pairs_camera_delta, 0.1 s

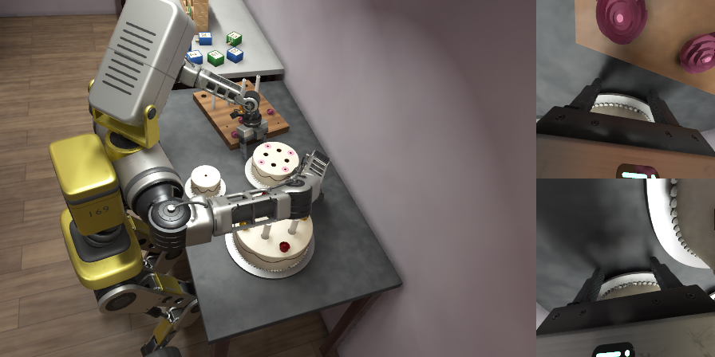R 91 46 1379, -30 46 83, -77 40 -50, 80. L -53 -101 1480, 3 80 60, 76 -41 50, 80. Base. Camera 1062, 14 -65 -74

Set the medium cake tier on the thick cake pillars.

R: position x=-6 y=-5 z=+6 rotation rx=+0.0 ry=+0.1 rz=+0.0 | L: position x=+6 y=+8 z=-2 | base forward=+0 left=+0 turn_left=+0.0
